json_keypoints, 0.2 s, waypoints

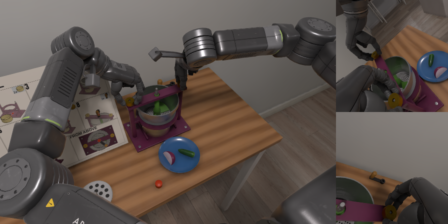R 532 -16 186, 0 0 -100, 91 -41 0, 20, tips 14 29 124, 24 64 125, 6 64 124, -10 41 57, -22 41 51. L 536 163 187, 0 0 -100, 11 99 0, 20, tips 16 -28 124, 25 -64 125, 7 -63 125, -10 -42 56, -22 -42 51. Base. Camera 73 301 666, 57 -34 -75, -48 -87 2
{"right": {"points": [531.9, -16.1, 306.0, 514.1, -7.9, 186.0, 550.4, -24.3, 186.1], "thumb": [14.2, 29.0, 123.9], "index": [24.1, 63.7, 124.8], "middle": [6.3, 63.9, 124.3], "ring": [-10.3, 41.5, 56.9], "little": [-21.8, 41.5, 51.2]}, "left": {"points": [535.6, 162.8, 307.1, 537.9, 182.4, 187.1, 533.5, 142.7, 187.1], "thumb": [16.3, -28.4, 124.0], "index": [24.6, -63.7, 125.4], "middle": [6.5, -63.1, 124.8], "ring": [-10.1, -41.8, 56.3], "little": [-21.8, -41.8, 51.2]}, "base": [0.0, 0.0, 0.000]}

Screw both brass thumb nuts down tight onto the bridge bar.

{"right": {"points": [533.3, -15.7, 306.5, 521.4, -10.8, 186.5, 544.3, -21.1, 186.4], "thumb": [17.2, 41.0, 120.9], "index": [23.1, 58.7, 123.8], "middle": [6.3, 59.9, 123.3], "ring": [-10.5, 41.7, 56.7], "little": [-21.2, 40.6, 51.7]}, "left": {"points": [536.2, 162.4, 307.8, 537.6, 174.3, 187.8, 534.8, 149.8, 187.8], "thumb": [11.3, -38.4, 121.0], "index": [23.6, -57.7, 123.4], "middle": [6.6, -58.9, 123.3], "ring": [-10.2, -43.7, 55.5], "little": [-21.1, -41.0, 51.9]}, "base": [0.2, 0.1, 0.000]}
